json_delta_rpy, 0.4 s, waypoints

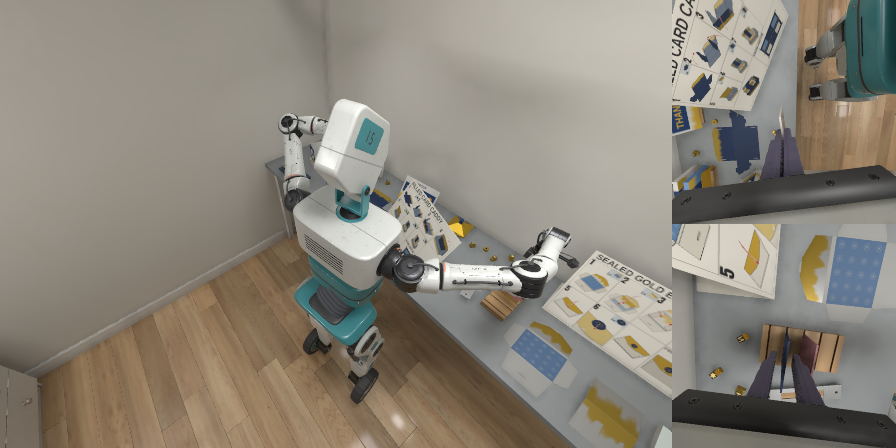R 521 -522 913, 0 0 -100, -98 20 0, 29. L 342 171 1128, 0 0 -100, -100 0 0, 2. Base. Camera -421 -413 1909, 49 49 -72, 68 -73 -3

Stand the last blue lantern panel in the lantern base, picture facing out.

{"right": {"position": {"x": 0.2, "y": 0.0, "z": 0.4}, "grip": 0.00}, "left": {"position": {"x": 0.0, "y": -0.1, "z": 0.0}, "grip": 0.00}}
